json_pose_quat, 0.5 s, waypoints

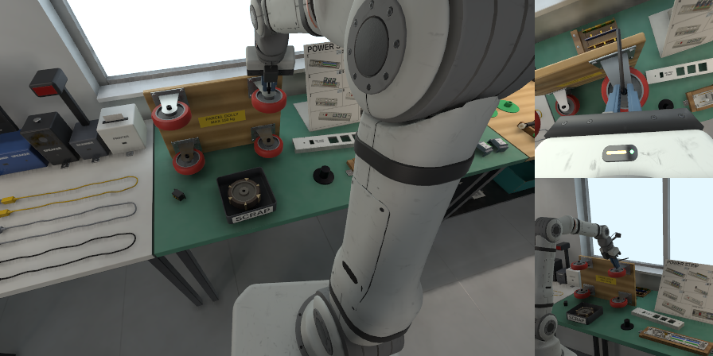R 611 111 270, 42 0 -91, -1 -100 -1, 11. Camera -1 146 633, 62 -3 -78, -5 -100 0
{"arm": {"position": [0.611, 0.111, 0.270], "rotation": [0.002, -0.977, 0.003, -0.213], "gripper": 0.011}}

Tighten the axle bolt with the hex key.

{"arm": {"gripper": 0.028}}
